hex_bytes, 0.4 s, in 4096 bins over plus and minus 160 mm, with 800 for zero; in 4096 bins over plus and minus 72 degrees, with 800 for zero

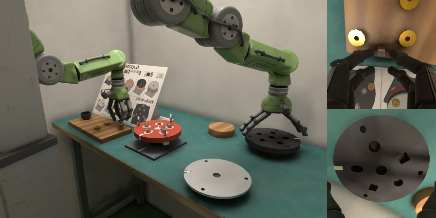R 383 349 768, 0 100 0, -100 0 7, 126, tips 19 -101 127, 18 102 129, -18 102 129, -18 -101 130. L -200 356 993, 0 100 0, -79 0 61, 25, tips 18 21 147, 18 -21 146, -18 -20 146, -18 20 146. Base. Camera 406, -1 30 95, 100 2 0

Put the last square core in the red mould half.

800800800800800800000800800800800800800800800800800800800801802840800800800D2B8007D77FF80081E7FF80081E7FF8007E27FF800800800
